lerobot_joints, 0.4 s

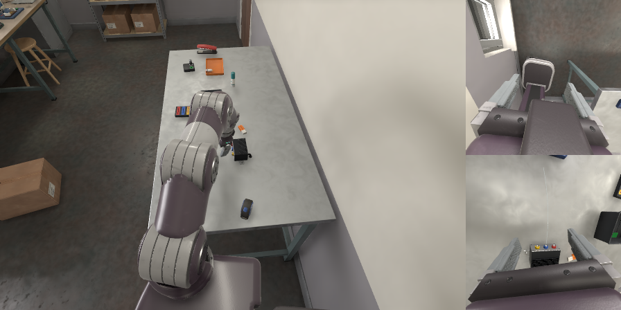R joints 96 60 21 61 29 29 32, 52 -734 934, 21 -23 -95, 43 -85 30, 94. L joints -29 36 19 96 0 29 29, 413 -11 1015, 0 0 -100, 0 -100 0, 94. Torso joints 846. Camera -54 -78 1714, 4 -61 -79, -100 -7 0
{"right_j1.pos": 96.4, "right_j2.pos": 60.3, "right_j3.pos": 20.5, "right_j4.pos": 61.0, "right_j5.pos": 28.8, "right_j6.pos": 29.0, "right_j7.pos": 31.5, "right_grip.pos": 100, "left_j1.pos": -29.3, "left_j2.pos": 36.3, "left_j3.pos": 19.1, "left_j4.pos": 95.9, "left_j5.pos": 0.1, "left_j6.pos": 28.7, "left_j7.pos": 29.2, "left_grip.pos": 100, "t1.pos": 846.0}

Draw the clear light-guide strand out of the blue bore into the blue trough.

{"right_j1.pos": 98.0, "right_j2.pos": 70.8, "right_j3.pos": 15.8, "right_j4.pos": 53.2, "right_j5.pos": 26.9, "right_j6.pos": 24.9, "right_j7.pos": 46.9, "right_grip.pos": 100, "left_j1.pos": -29.3, "left_j2.pos": 36.3, "left_j3.pos": 19.1, "left_j4.pos": 95.9, "left_j5.pos": 0.1, "left_j6.pos": 28.7, "left_j7.pos": 29.1, "left_grip.pos": 100, "t1.pos": 846.0}
